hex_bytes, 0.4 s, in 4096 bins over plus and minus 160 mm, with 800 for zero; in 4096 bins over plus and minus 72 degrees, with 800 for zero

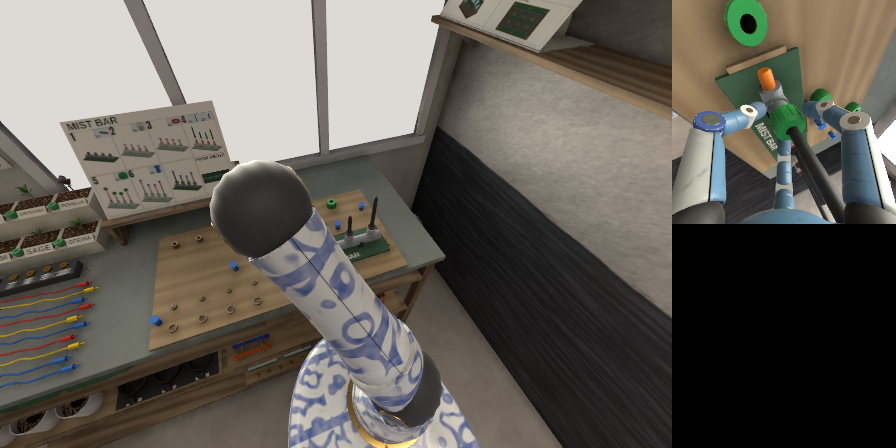R -112 660 480, 18 90 41, 38 -44 81, 48, tips 0 -32 146, 28 16 146, -28 16 147. Base. Camera 1514, 0 75 66, 100 0 0

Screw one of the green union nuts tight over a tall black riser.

7ED7FB7FF8048926CAD8A8008377F47B47D87E88447DB7E7800800800
